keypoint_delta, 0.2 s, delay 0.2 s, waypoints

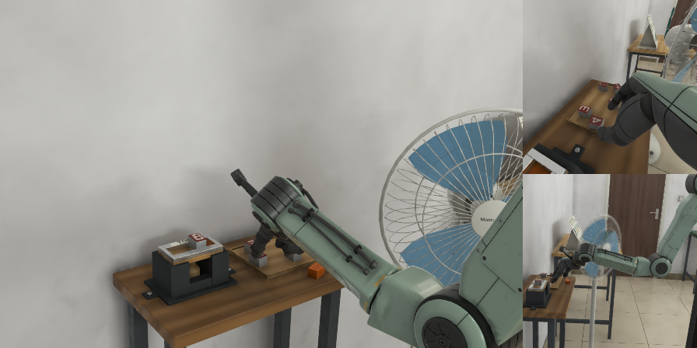R 35 505 1049, -37 81 46, 75 -4 66, 25, tips 20 25 149, 20 87 150, 8 53 89, -14 48 79. Camera 563, 1 32 95, 100 -3 0

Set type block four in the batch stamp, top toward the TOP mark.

R496504507503500501494501494t500505500i500496500m500500500r500500500
